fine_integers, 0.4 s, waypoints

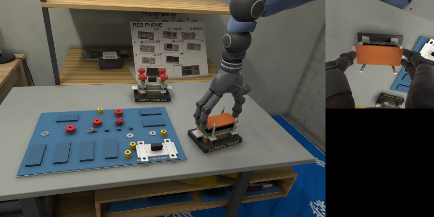R 570 -281 92, 0 -1 -100, 19 98 -1, 123, tips 0 -75 177, 15 71 178, -15 71 178. Base. Camera 170 296 522, 66 -54 -52, -60 -80 7
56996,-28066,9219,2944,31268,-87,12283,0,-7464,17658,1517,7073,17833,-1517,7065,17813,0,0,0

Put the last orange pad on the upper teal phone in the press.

56917,-28023,7747,2936,31230,-69,10794,0,-6119,17799,1517,6104,17937,-1517,5984,17916,3,5,0
